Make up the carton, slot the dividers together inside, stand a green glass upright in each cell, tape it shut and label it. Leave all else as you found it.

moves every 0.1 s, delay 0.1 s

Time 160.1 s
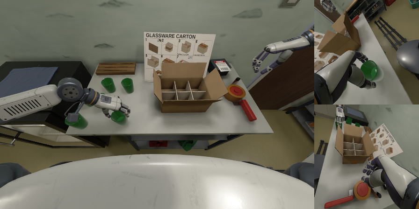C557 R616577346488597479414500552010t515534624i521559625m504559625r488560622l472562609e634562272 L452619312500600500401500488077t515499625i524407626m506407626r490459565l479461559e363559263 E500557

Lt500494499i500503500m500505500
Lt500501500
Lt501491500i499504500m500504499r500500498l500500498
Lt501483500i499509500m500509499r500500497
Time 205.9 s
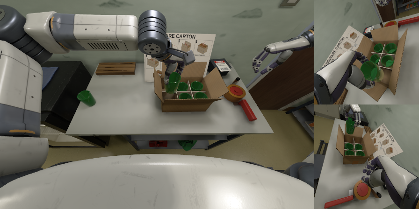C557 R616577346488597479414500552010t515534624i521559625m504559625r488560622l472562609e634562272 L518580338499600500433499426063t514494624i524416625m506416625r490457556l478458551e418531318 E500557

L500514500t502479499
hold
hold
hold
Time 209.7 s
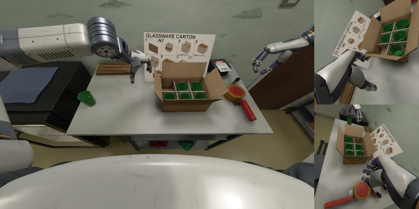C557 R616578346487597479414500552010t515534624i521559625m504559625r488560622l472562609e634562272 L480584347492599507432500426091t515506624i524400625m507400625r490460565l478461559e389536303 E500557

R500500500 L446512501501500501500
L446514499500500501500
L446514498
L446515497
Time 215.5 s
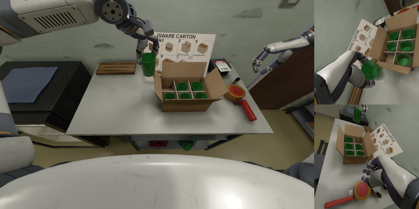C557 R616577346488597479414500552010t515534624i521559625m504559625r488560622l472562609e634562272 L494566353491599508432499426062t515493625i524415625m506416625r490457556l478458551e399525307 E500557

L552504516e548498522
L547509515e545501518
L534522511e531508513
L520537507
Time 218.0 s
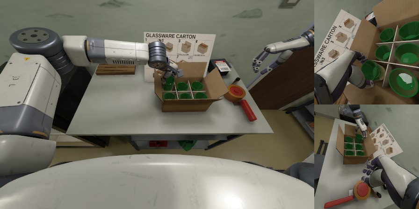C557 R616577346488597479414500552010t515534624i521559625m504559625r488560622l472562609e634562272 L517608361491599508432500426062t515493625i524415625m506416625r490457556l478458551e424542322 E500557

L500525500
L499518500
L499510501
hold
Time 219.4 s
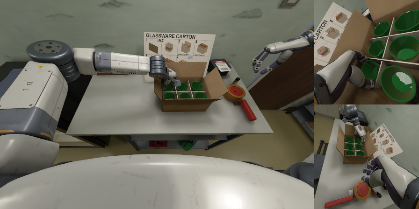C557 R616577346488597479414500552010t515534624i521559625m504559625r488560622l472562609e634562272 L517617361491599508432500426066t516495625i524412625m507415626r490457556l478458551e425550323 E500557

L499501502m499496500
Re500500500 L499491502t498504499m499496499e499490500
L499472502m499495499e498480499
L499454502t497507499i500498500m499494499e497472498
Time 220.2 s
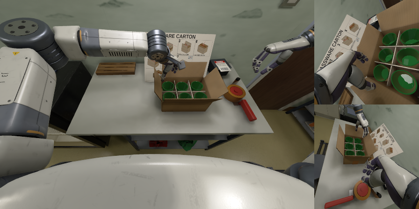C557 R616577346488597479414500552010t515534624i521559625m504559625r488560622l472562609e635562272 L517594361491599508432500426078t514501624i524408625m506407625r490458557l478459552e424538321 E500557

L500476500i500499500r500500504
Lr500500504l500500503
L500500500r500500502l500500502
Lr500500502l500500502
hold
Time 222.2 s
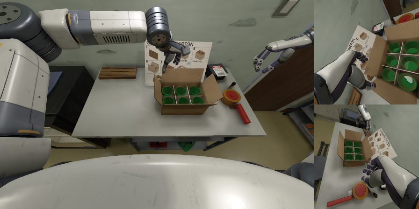C557 R616576346488597479414500552010t515534624i521559625m504559625r488560622l472562609e634563273 L517583361491599508432500426078t515500624i524407625m506407625r490460566l478461560e424532320 E500557

R500478500e500477500 L500477500e500478500
R500478500e500477500 L500478500e500478500
R500477500e500477500 L500478500e500477500
R500477500e500477500 L499477500e500477500
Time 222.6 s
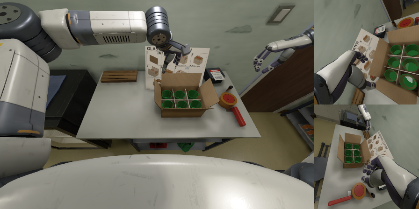C557 R616576346488597479414500552010t515534624i521559625m504559625r488560622l472562609e634563273 L517583361491599508432500426078t515500624i524407625m506407625r490460566l478461560e424532320 E500557

R500477500e500477500 L500477500e500477500
R500478500e500477500 L500477500e500477500
R500477500e500476500 L500477500e500477500
R500477500e500477500 L500477500e500477500
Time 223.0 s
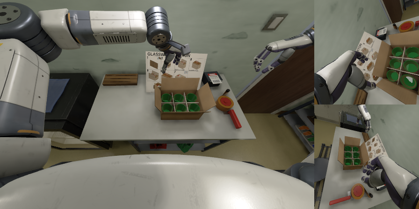C557 R616576345488597479414500552010t515534624i521559625m504559625r488560622l472562609e634563273 L517583361491599508432500426078t515500624i524407625m506407625r490460566l478461560e424532320 E500557

R500477500e500477500 L500478500e500477500
R500477500e500477500 L500478500e500477500
R500478500e500477500 L500477500e500477500
R500480500e500477499 L500479500e500478500
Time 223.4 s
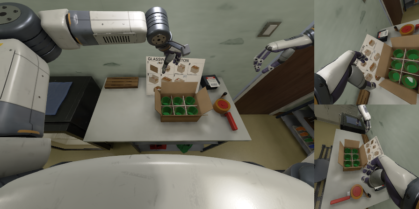C557 R616576345488597479414500552010t515534624i521559625m504559625r488560622l472562609e634563273 L517583361491599508432500426078t515500624i524407625m506407625r490460566l478461560e424532320 E500557

R500484500e501479498 L500484500e500480501
R500489500e501485498 L500490500e501487501
Le500494500
hold
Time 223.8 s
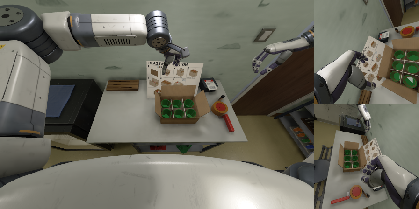C557 R616578346488597479414500552010t515534624i521559625m504559625r488560622l472562609e635562272 L517585361491599508432500426078t515500624i524407625m506407625r490460566l478461560e424532320 E500557

hold
hold
hold
hold
B500495500
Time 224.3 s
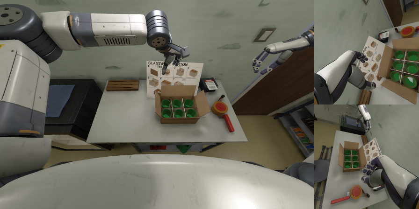C557 R616577345488597479414500552010t515534624i521559625m504559625r488560622l472562609e634562272 L517585361491599508432500426078t515500624i524407625m506407625r490460566l478461560e424531320 E500557

B500484500
B500469500
B501455500
B501446500
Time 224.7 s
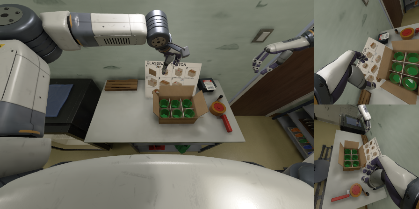C557 R616577345488597479414501552010t515534624i521559625m504559625r488560622l472562609e637562272 L518585361492599508432500426078t515500624i524407625m506407625r490460566l478461560e426531320 E500557

B500443500
L503500500 B500447500
B500454500
R493497500 B500466501
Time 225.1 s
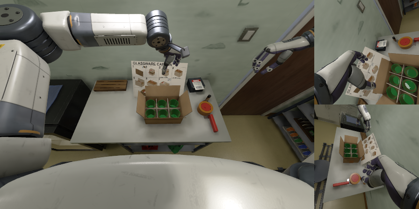C557 R615578346487597479414500552010t515534624i521559625m504559625r488560622l472562609e632562272 L517585361491599508432499426078t515500624i524407625m506407625r490460566l478461560e422531320 E500557

B500482501
hold
hold
hold
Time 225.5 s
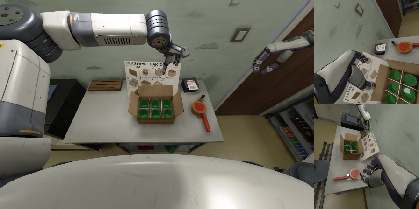C557 R615578346487597479414500552010t515534624i521559625m504559625r488560622l472562609e633562272 L517585361490599508432500426078t515500624i524407625m506407625r490460566l478461560e422531320 E500557

hold
hold
hold
hold
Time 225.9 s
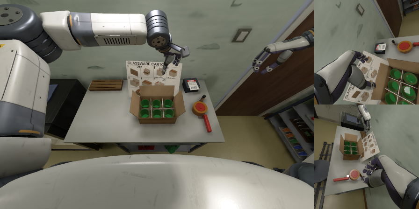C557 R616577346488597479414500552010t515534624i521559625m504559625r488560622l472562609e635562272 L517585361491599508432500426078t515500624i524407625m506407625r490460566l478461560e424531320 E500557

hold
hold
hold
hold
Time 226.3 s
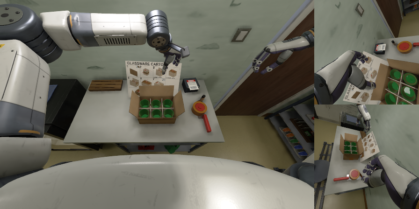C557 R616577346487597479414500552010t515534624i521559625m504559625r488560622l472562609e634562272 L517585361491599508432500426078t515500624i524407625m506407625r490460566l478461560e424531320 E500557

hold
Lt500502500i500497500m500498500r500500503l501500500
Lt500507500i499492500m499494500r499499523l502504510
Lt500510499i498489499m498490500r496476549l500493535
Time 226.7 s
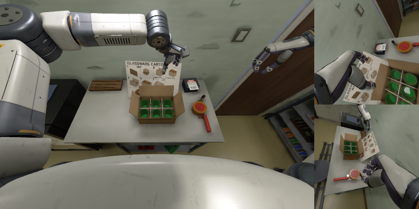C557 R616577346487597479414500552010t515534624i521559625m504559625r488560622l472562609e634562272 L517585361491599508432500426079t515500624i524406625m506406625r490460567l478461560e424531320 E500557

Lt500510499i498494500m498489500r494444551l495462547
Li498496499r498441531l491434531
Lr501457508l493442508
Lr502480498l498472495
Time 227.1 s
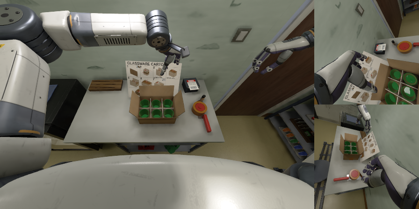C557 R616577346488597479414500552010t515534624i521559625m504559625r488560622l472562609e635562272 L517585361491599508432500426096t515512623i521396625m504395626r485414623l475428609e424531320 E500557

Lr501491499l500490495
Rt500499500i500501500m500501500r500501500l500501500
R491510498502498502500t500493500i500507500m500507500r500507500l500507500 L491507496500504498500r500498500
R477527495504494504500t500496500i500505500m500504500r500504500l500504500 L477519490501510495500
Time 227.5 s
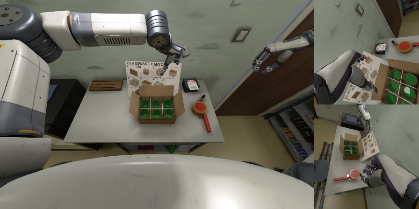C557 R616577346488597479414500552010t515534624i521559625m504560625r488560622l472562609e634562272 L517585361491599508432500426096t515512623i521395625m504394626r488394622l472397603e424531320 E500557

R466539493506492506500t500488500i500512500m500511500r500510500l500511500 L465528486501514492500
R461543492507491507500t500494500i500506500m500506501r500506500l500505500 L460530485501516491500
R462542492508491508500t500489500i500511500m500511500r500511500l500511500 L460530485501516491500e448525475
R464542493507491508500t500494500i500506500m500507500l500505500 L462530485501516492500
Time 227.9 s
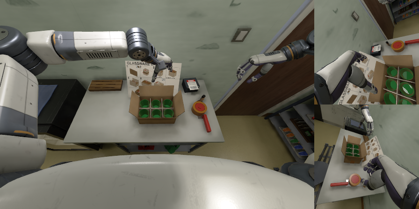C557 R604591344482597485410490543030t515524624i521570625m504569625r487569622l472572609e636567265 L506594356502599510421508439096t515512623i521395625m504394626r488393622l472396602e406541315 E500557

R466543493507491507500t500489500i500510500m500510500r500511500l500510500e499514491 L464530485501516492500
R466543493507491507500t500493500i500507500m500508500r500508500l500510500e497514494 L465530486501516492500
R465543493507491508500t500490500i500509500m500509500r500509500l501510500e495518496 L464530486501516492500
R463543493507491508500t500490500i500507500m500509500r500508500l500510498 L462531486501516491500
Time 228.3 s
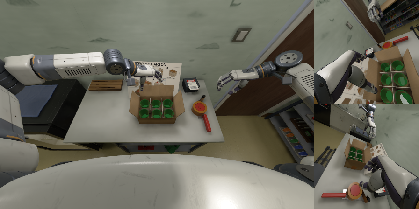C557 R589608341474596492407477529050t515514625i521580626m504580625r487581622l472583610e636573261 L491606350516598510411518459096t515512623i521395625m504394626r487393622l472396602e388550303 E500557

R463543493507491507500t500490500i500509500m500509500r500509500l501505499 L462531486501517491500
R464543493507491507500t500488500i500511500m500509500r500509500l500506498 L463530487502517492500
R465544493507491507500i500510500m500509500r500509500l500508497 L464531487502517492500
R468543494507491506500t501485498i500515498m500515500r500516499l499513494 L467531487501515492500
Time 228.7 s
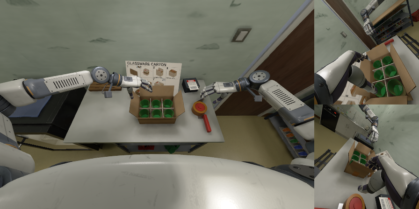C557 R574626338464593497407465514073t515502625i522591626m504591625r487591622l473592608e632584261 L477619344529595506407530480096t515512623i521395625m504394626r487393622l472396602e377563290 E500557

R474544495505493505500 L476535490501512494500
R483546497503496503500e484523504 L488541494501507497500
R487539499r500502500 L502538498
R487528500m500501500 L512529500500501502500
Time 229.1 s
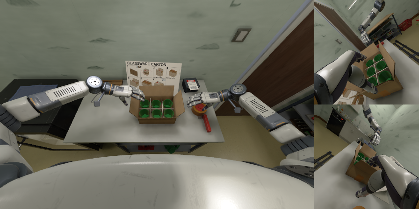C557 R563644336458591500409458502096t515488623i522605624m504605625r487607621l472604602e625595263 L467633340538592502408538496096t515512623i521395625m504394626r487393622l472396602e376574283 E500557

R483513500 L520516501500501507500
R480500499 L524506500499500512500e513487526
R478493499 L526499500499500516500
R477493499 L526500500499500518500
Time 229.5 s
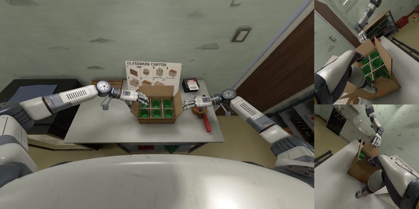C557 R556651336458591501409458502096t515487623i522605624m504606625r487607622l471605602e621599264 L473641340530595501405530496096t515513623i521395625m504394626r487393622l472396602e380576288 E500557

R475496500 L528503501500500518500
R471499500m501502499 L530506501500500516500t501498501
R470505500i499502500m501502499 L530508501500500512500
R471511499 L529511501500500507500e530495524
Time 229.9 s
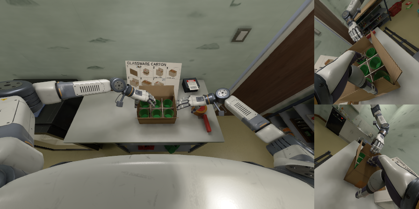C557 R546649336458591501409458502096t515487623i522604624m504605626r487607622l471605602e619601266 L483643340506600500400506497096t515514622i521395625m504394626r487393622l472396602e391567303 E500557

R476519499m500503500 L525511500
R482525499500501500500i500502499m500504500e488511503 L520511500t500496502
R490529499i500501500e489511501 L517515499t500493503
R496529500i501500500m499503500e490510500 L517520500t500491503
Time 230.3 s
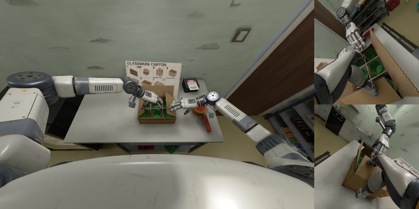C557 R537654336458591501409458502096t515487623i521606624m505605625r487607622l471605602e614606268 L492647340500600500400500497096t515517621i521395625m504394626r487393622l472396602e401567310 E500557

R499524500e492508500 L515526500t501490504
R501516500m499498501 L512531500t501489504
R502508500m499496501 L508525500
Ri499498501m500496501 L504515499t501490504
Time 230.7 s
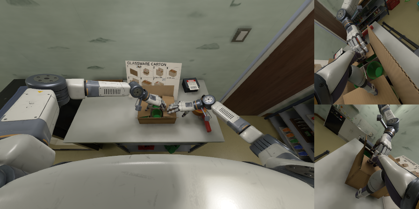C557 R535664336457590501410457503096t515487623i522607624m504611625r487607622l471605602e610609268 L499656340500600500400500497096t515515622i521395625m504394625r487393622l472396602e407572313 E500557

Lt501490503
hold
R501500501
Lm500498500
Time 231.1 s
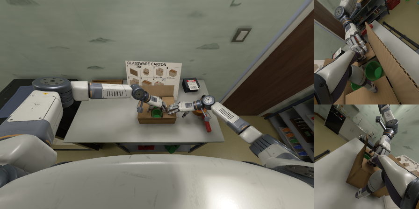C557 R535664336458591501409458503096t515487623i521605625m504607626r487607622l471605602e611609268 L500659340500600501400500496096t515510624i521395625m504395626r487393622l472396602e409575313 E500557

Lt500496501
R501501501 Lt500497501
Lm499497500
Lt500498501
Lm500497499
R500500501 Lt500499501
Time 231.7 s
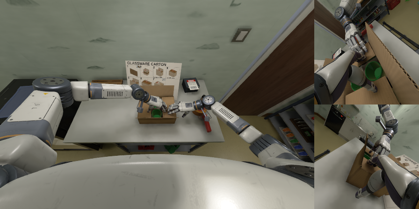C557 R535665336458591501409458503096t516487623i521604625m504607626r487607622l471605602e610609268 L500659340500600501400500497096t515510624i521395625m504394626r487393622l472396602e409575313 E500557

Lm500498499
Lt500499501
Lt500499500m500499500
Lt501500500
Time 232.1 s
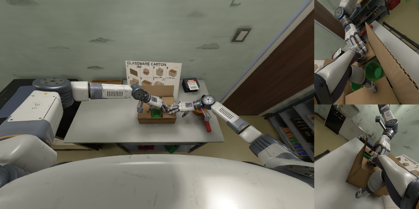C557 R535665336458591501409458503096t516487623i521604625m504607626r487607622l471605602e610609268 L500659340500600501400500497096t515510624i521395625m504393625r487393622l472396602e409575313 E500557

Lt501500500
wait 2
Lt501500500m500500501
Lt501500500
R500492500 Lt500501500
R500471500
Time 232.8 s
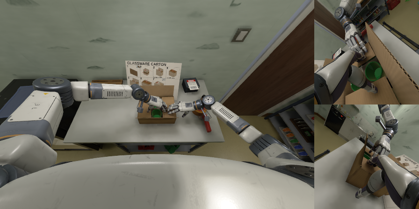C557 R535665336458591501409458503096t516487623i521604625m504607626r487607622l471605602e610609268 L500659340500600501400500497096t515512623i521395625m504393625r487393622l472396602e409575313 E500557

R501452501
R501443501
R500447505502500500500e516479505
R501459517508501498500
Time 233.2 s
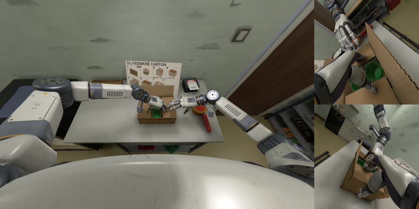C557 R535648336458591501409458503096t516487623i521604625m504607626r487607622l471605602e616604268 L500659340500600501400500497096t515512623i521395625m504394626r487393622l472396602e409575313 E500557

R502473532515502496500 L498503500m501500500
R502485544521503494500
R502491551525504493500
R503493553526504493500
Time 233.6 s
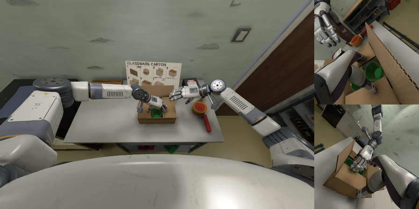C557 R536636348463591519407463498096t516487623i521604625m504607626r487607622l471605602e617599273 L500659340500600501400500496096t515512623i521395625m504394625r487393622l472396602e409575313 E500557

R503494553526503493500
R503495554527503492500
R503496552526504492500e486503515
R503498549524504493500
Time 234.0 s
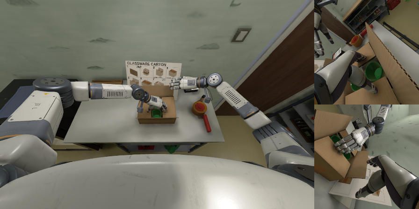C557 R538633371474581553404475490096t516487623i521604625m504607626r487607622l471605602e611601280 L500659340500600501400500496096t515512623i521395625m504394625r487393622l472396602e409575313 E500557

R502506539519503495500
R501520522511501497500
R501527504
R501521490
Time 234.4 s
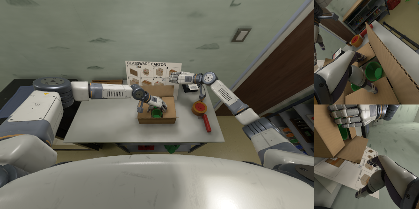C557 R539635387482566573402485489096t516487623i521604625m504607626r487607622l471605602e605604284 L500659340500600501400500496096t515512623i521395625m504393625r487393622l472396602e409575312 E500557

R500511481 Lm500500499
R500505475
R500505472500500500500i502502500
R500508471i503502500
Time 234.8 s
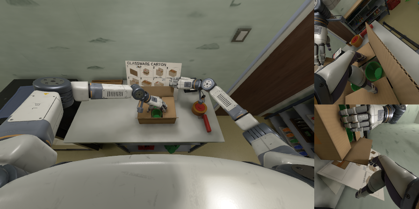C557 R539640382482565574402485489096t516487623i518605624m504607626r487607622l471605602e607606278 L500659340500600501400500496096t515512623i521395625m504393625r487393622l472396602e409575313 E500557

R500513471 Lm500500501
R499518472
R499521475e509500483 L498502500t500501500
R499525478i506499501 L498501500
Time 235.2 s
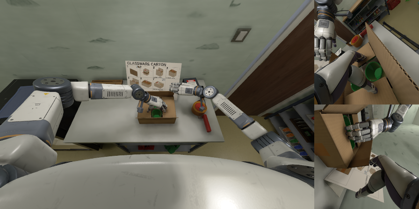C557 R539642371481564574402484489096t516487623i516607623m504607626r487607622l471605602e612607270 L500659341500600501400500496096t515512623i521395625m504393625r487393622l472396602e409575313 E500557

R500526483i507498501 L498493500m501501501
R500521490i508498502 L498473499e493480503
R500512497498500498500i507497502 L498456498499499500500t501500500
R500509498495499499500i507497502 L499450496500496500500
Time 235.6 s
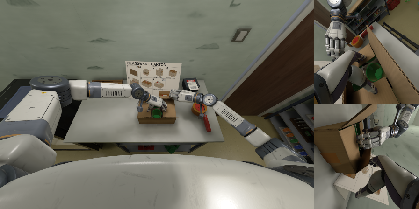C557 R539648363481565574402484489096t516487623i520607623m504607626r487607622l472605602e614608264 L500655340500600500400500497096t515513623i521395625m504394626r487393622l472396602e407572313 E500557

R500510498489498500500 L499457494500492500500m500500499
R499512499483497501500i504496501 L500466493499488500500
R500513500478496503500 L500473493499485500500
R500515500477496503500 L501478492500483500500
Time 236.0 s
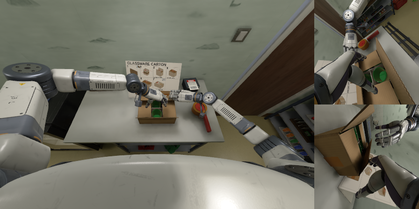C557 R539651363478574564402480490096t516487623i522606624m504607626r487607622l472605602e613608268 L500637338500600501401500486096t515513623i521395625m504394625r487393622l472396602e403560313 E500557

R500515500478496503500 L502482491501481500500t500497501i500501500m500502500r500503500l500502501e494492497
R499514499481497502500i503499501 L505489489501479498500e495506496
R499512500484498502500i502500500 L507497489503477497500t500496501i500501500r500505500l500503502e496521495
R499512500486499501500i501500500 L508502489504475496500t500491503i500502501m500503501e500532495
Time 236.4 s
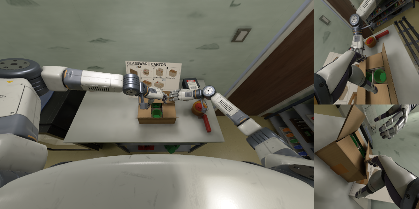C557 R538656362470587539405471492096t516487623i523604625m504607626r487607622l472605602e608607276 L501629334501600502408501461096t515511623i521399626m504395625r488396622l472397603e400557312 E500557

R498511500487499501500 L509502489505474496500t500495500i500501499m500506500r500504500
R497512499487499501500i500498501 L509502488505474496500l500502501
R497511500486499501500 L509502488505474496500t500498500i501502499m500505500r500504500l500504502
R497511500487499501500i499498501 L509502489505474496500t500497500i501500500m500501500
